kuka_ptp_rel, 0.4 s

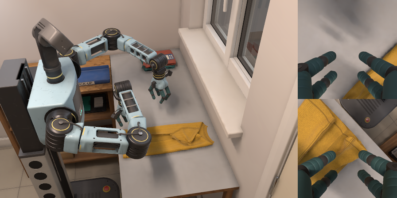R joints 74 10 -87 111 -105 96 145, 313 49 86, 1 0 -100, -71 71 -1, 35, tips 18 -26 131, 19 25 131, -19 25 131, -19 -25 131. L joints 90 46 -94 98 -92 85 -1, 496 191 111, 2 0 -100, 59 -81 1, 35, tips 19 25 131, 19 -25 131, -19 -25 131, -19 25 131. Torso joints 649. Base. Camera 303 -994 1119, 9 76 -65, 99 -14 -3

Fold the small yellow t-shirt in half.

R: PTP_REL {A1 0.51, A2 7.08, A3 -0.98, A4 7.03, A5 -0.32, A6 -0.72, A7 -8.69}
R: GRIP(34.8)
L: PTP_REL {A1 -0.73, A2 1.78, A3 -0.07, A4 11.10, A5 -2.17, A6 -0.53, A7 20.89}
L: GRIP(34.8)
